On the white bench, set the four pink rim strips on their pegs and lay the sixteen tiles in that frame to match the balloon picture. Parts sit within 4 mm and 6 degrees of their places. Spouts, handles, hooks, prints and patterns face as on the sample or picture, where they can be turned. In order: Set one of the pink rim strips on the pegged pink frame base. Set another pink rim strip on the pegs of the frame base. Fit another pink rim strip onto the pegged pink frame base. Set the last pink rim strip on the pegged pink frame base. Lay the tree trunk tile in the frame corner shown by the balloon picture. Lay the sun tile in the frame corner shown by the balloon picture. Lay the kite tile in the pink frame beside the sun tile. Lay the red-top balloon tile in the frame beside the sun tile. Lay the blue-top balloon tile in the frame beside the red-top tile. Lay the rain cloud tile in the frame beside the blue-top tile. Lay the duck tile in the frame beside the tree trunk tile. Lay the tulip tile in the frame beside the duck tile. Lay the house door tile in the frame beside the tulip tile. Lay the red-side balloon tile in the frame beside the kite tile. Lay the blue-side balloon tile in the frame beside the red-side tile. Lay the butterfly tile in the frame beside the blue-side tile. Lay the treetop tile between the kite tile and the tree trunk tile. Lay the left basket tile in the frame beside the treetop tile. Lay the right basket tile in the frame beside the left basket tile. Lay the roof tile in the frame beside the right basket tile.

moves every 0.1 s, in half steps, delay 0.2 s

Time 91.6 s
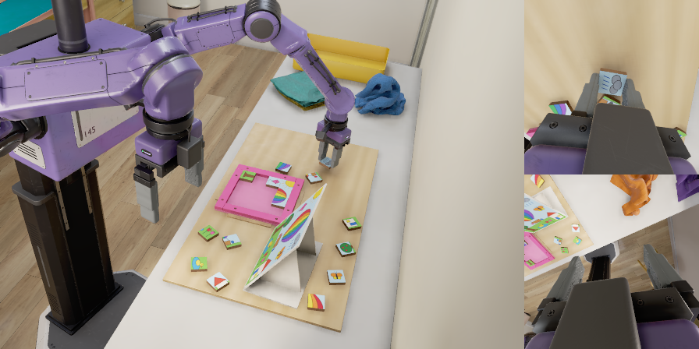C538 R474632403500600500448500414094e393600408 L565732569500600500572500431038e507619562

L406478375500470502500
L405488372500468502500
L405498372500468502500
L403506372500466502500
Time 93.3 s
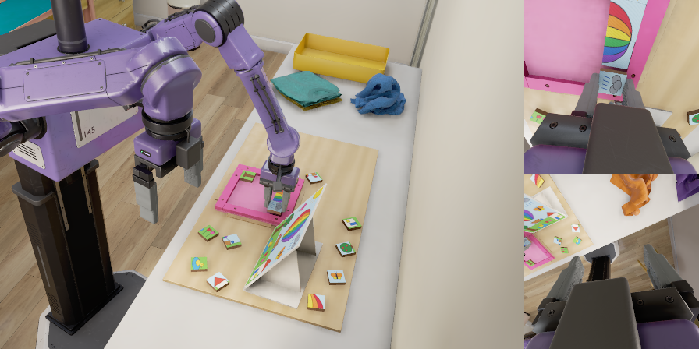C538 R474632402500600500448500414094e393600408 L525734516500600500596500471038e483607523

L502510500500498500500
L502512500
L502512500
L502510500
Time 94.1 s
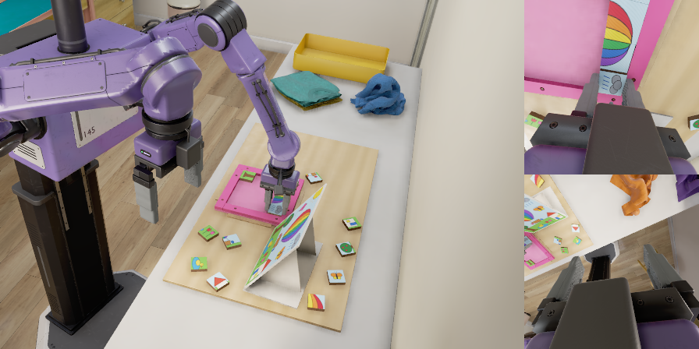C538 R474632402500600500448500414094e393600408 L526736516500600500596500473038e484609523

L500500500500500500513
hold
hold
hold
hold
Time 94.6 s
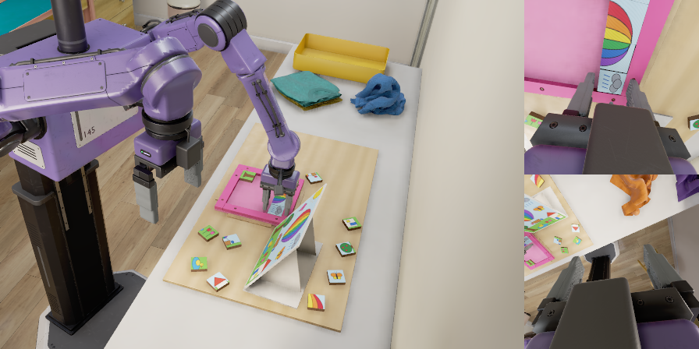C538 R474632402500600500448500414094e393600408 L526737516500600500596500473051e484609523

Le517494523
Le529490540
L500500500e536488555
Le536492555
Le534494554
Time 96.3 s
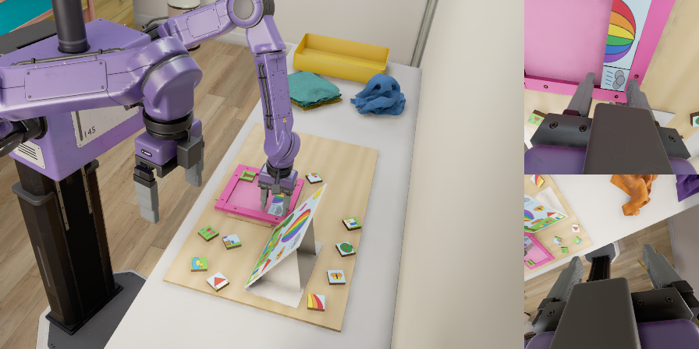C538 R474632403500600500448500414094e393600408 L523735514500600500595500470051e500608551

L387494395500580500500e467496428
L391502375500592500500e478516426
L400506365500598500500e485532428
L403506362500598500500e485540428
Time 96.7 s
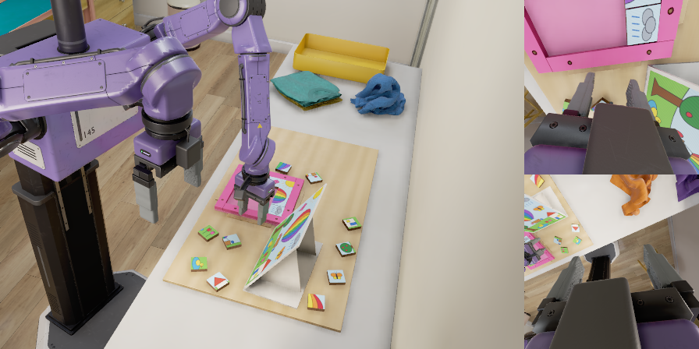C538 R474632402500600500448500414094e393600408 L507733500500600500578500438051e494605542

L400504365500594502500
L397506379500580502500e478546432
L403508397498562501500e478546439
L424514425498538500500e480538449
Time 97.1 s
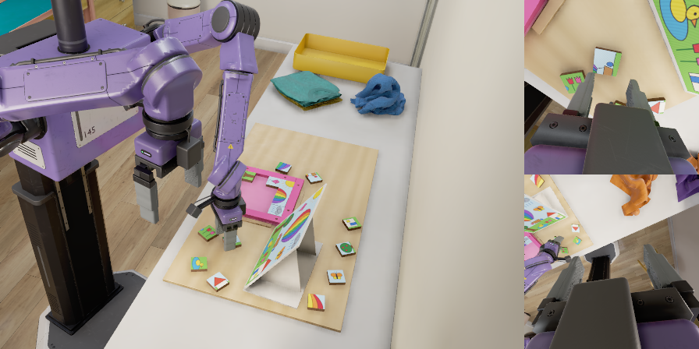C538 R474632402500600500448500414094e393600408 L490734478500600501534500406051e491611530

L448516452
L473514477
hold
hold
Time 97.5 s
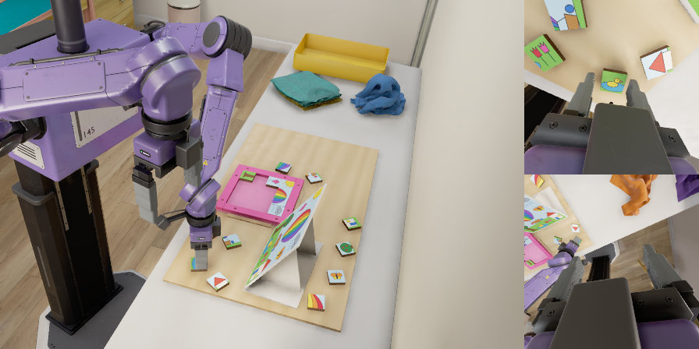C538 R474632402500600500448500414094e393600408 L478736466501600500512500401051e488617521

hold
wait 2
L502506500
L502512500500502500500
L502514500
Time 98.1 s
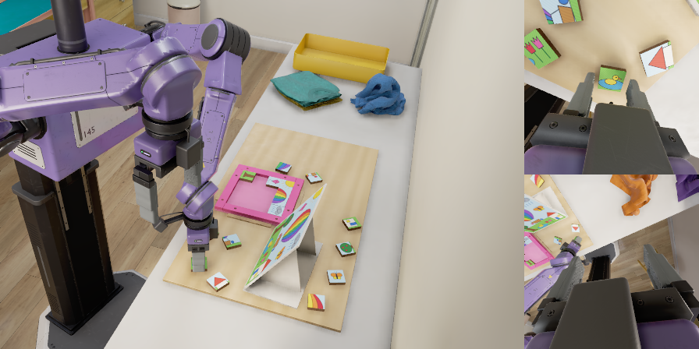C538 R474632402500600500448500414094e393600408 L477736465501600500513500401051e487618519

L502510500
L502506500
hold
hold
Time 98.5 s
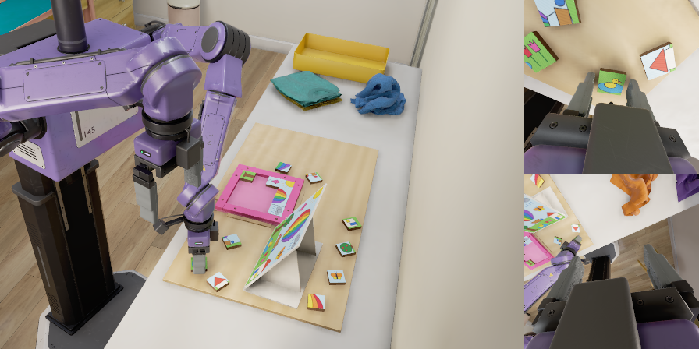C538 R474632402500600500448500414094e393600408 L478738465501600500512500401051e487619519

hold
L498500500500500500476
hold
hold
L500500500
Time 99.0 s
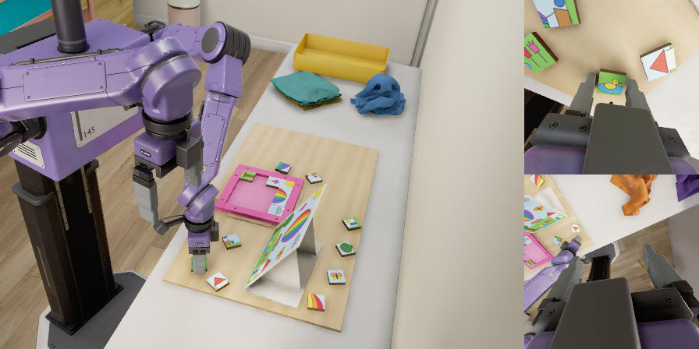C538 R474632402500600500448500414094e393600408 L478739465501600500512500401039e487620519

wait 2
L502486507
L504472516
L515454547
L525446581500502500500e523438572
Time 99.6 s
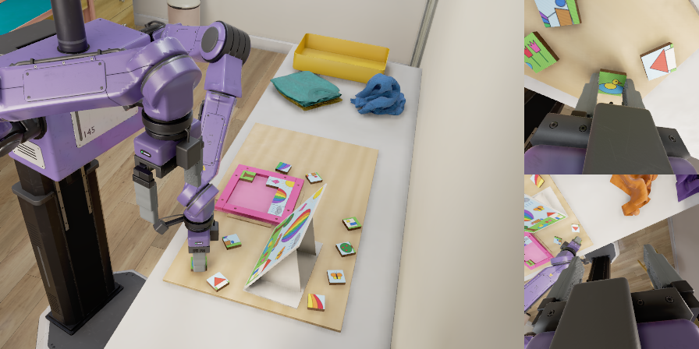C538 R474632402500600500448500414094e393600408 L478738466501600500512500401038e487619519

L538448619500508500500e531432597
L544456643502514500500e535438614
L549470657502520500500e534446624
L551480664502524500500e530458632
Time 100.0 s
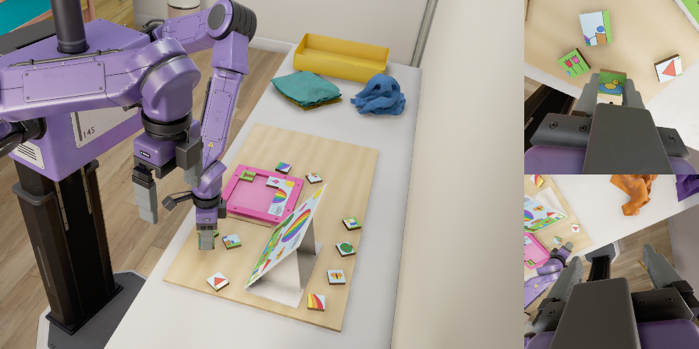C538 R474632402500600500448500414094e393600408 L482729479501600499509499400038e490610528

L551490666502526500500e526470634
L551498666502528500500e520480639
L551506666502528500500e513490642
L549514665502528500500e507502642
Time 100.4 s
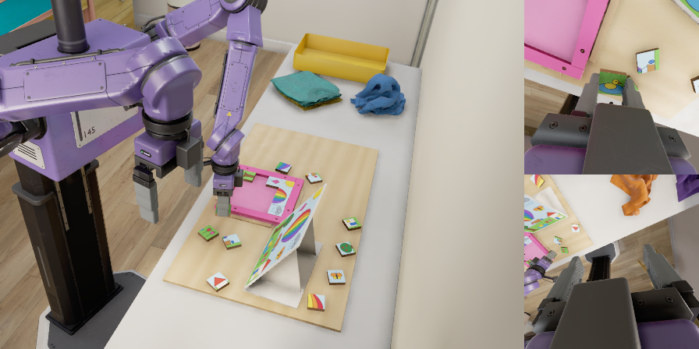C538 R474632402500600500448500414094e393600408 L491726505501600499496499400038e495602550

L545524656502526500500e502512630
L539530638502526500500e498516611
L529534604502520499500e502520575
L519532571502514499500e504520540
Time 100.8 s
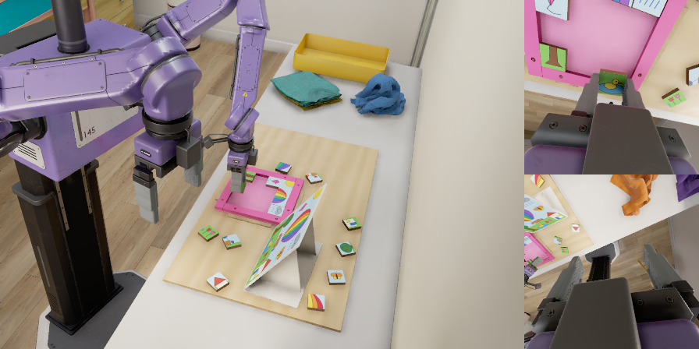C538 R474632403500600500448500414094e393600408 L499728531500600498481498402038e497601574

L511522538504508499500e506514518
L506512518e504508507
Le501502502
hold
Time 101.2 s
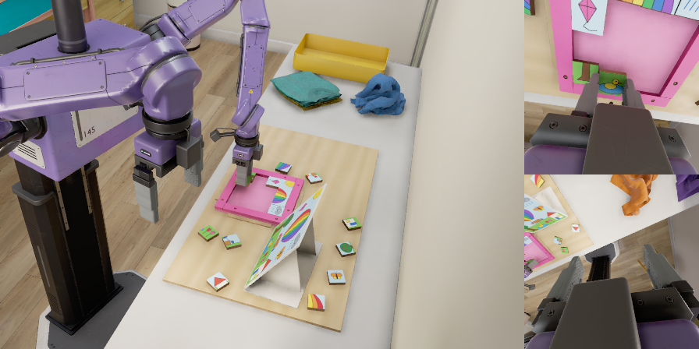C538 R474632403500600500448500414094e393600408 L502733543500600499473499404038e498604584

hold
hold
L500502500
L499504498500502500500
L499508498
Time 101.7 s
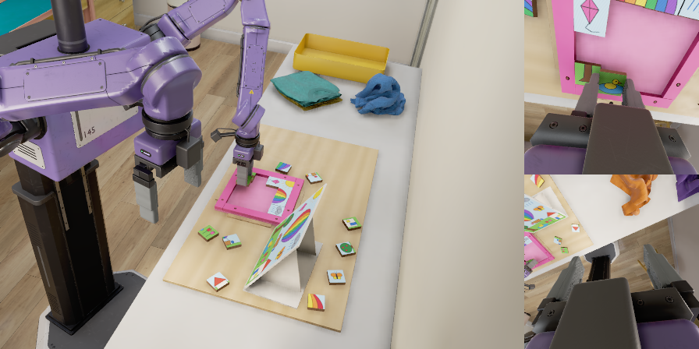C538 R474632403500600500448500414094e393600408 L502733543500600500473500404038e498605584

L498512500
L500514502
L499514504
L500512502
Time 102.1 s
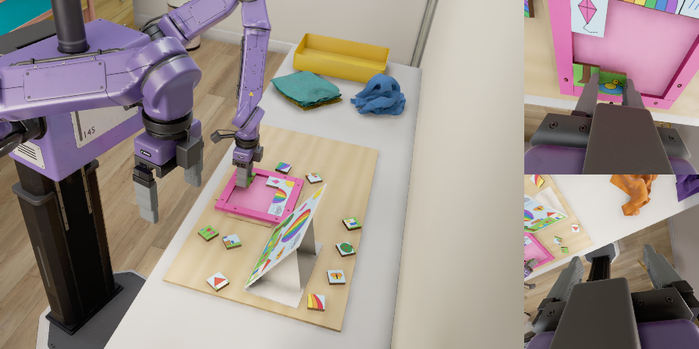C538 R474632402500600500448500414094e393600408 L502735543500600500472500404038e498606583

L499508504
L500504502
hold
hold
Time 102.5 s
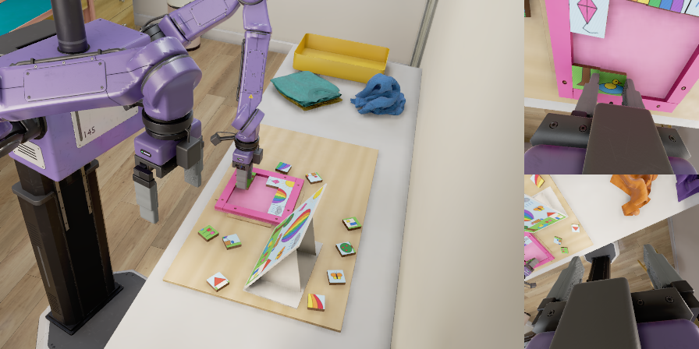C538 R474632403500600500448500414094e393600408 L502737543500600500472500404038e500607582

L500500502500500500513
hold
hold
hold
L497492495
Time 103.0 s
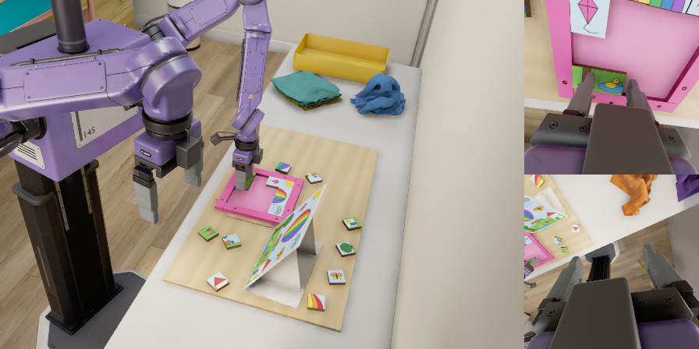C538 R474632403500600500448500414094e393600408 L502737544500600500472500404051e500607582

L494480490
L486466465500506500500
L472456433500516500500e489476468
L457456394500526500500e498480435
L443468366500536500500e506492404
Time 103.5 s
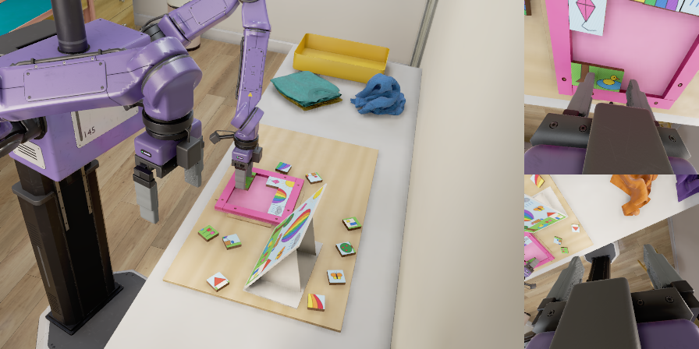C538 R474632403500600500448500414094e393600408 L501734542500600500471500404051e498605582

L436484347500542500500e510506379
L431500340500546500500e510522364
L433516342498546501500e508538364
L436532354498544501500e505550369
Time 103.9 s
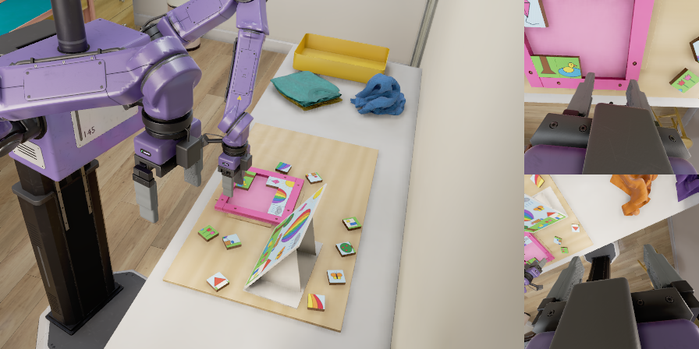C538 R474632403500600500448500414094e393600408 L494728523501600501455501411051e499603568

L446540381498538501500
L462542416498528501500
L477532451498518501500
L489520477
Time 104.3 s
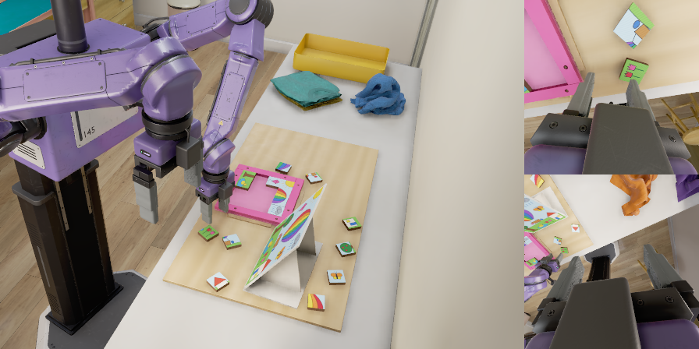C538 R474632402500600500448500414094e393600408 L483732499501600501434501425051e499610546

L498508491
hold
hold
hold
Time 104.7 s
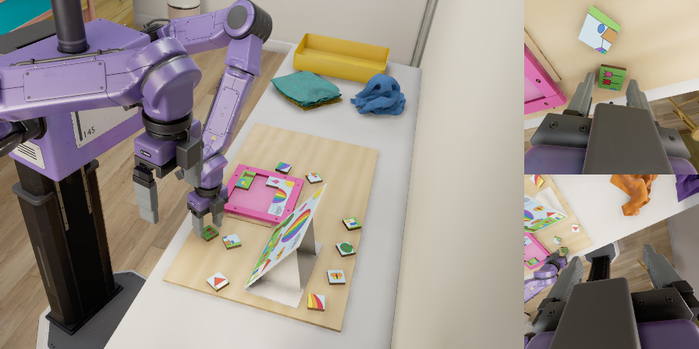C538 R474632402500600500448500414094e393600408 L480736492500600500428500430051e499614539

L502508500
L502514500500502500500
L502516500
L502512499
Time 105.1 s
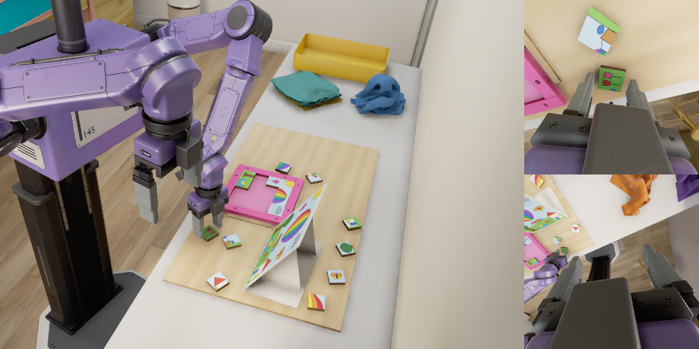C538 R474632402500600500448500414094e393600408 L480737492500600500428500430051e499614539

hold
hold
hold
L500500502500500500476
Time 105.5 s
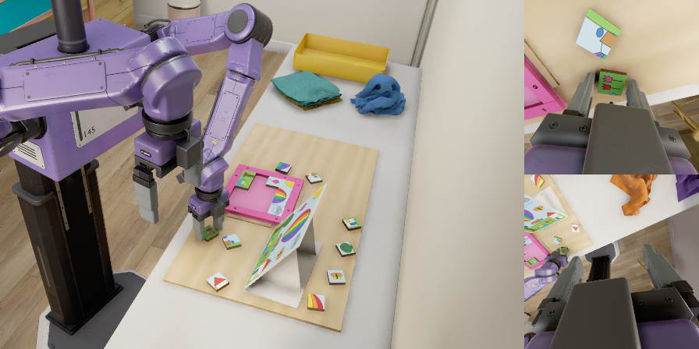C538 R474632402500600500448500414094e393600408 L481739492500600500428500431051e499616538

hold
hold
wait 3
L501484502
L505466512e503482530
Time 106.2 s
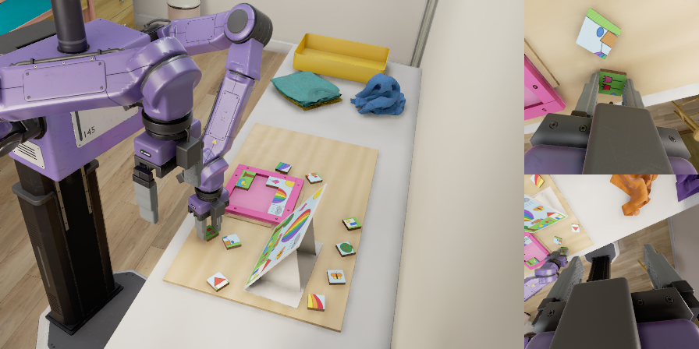C538 R474632402500600500448500414094e393600408 L481739492500600500428500431038e499616538

L517446537500508500500e508464566
L531436566500518500500e512458600
L542444593500542500500e516466630
L548458611500566500500e518486649
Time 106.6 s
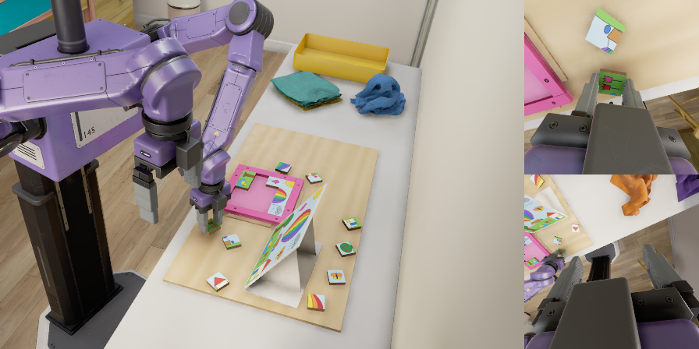C538 R474632402500600500448500414094e393600408 L482733495500600500426500432038e500613542

L552480621502590500500e517508659
L553496623502604500500e509524659
L551516623502608500500e501538649
L547532615502602499500e495546633
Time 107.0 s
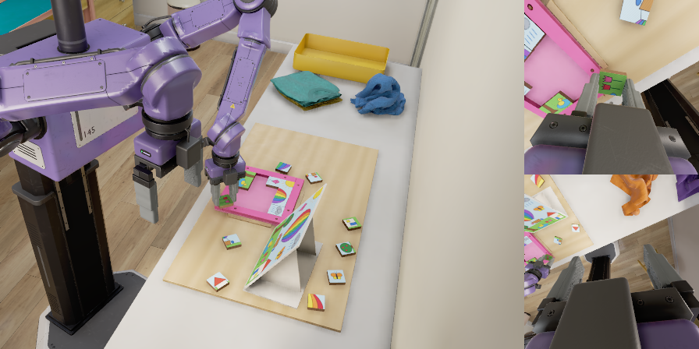C538 R474632403500600500448500414094e393600408 L491726513500600499406499465038e503609566

L536538592502582499500
L525538564502558499500
L516528535502534499500
hold
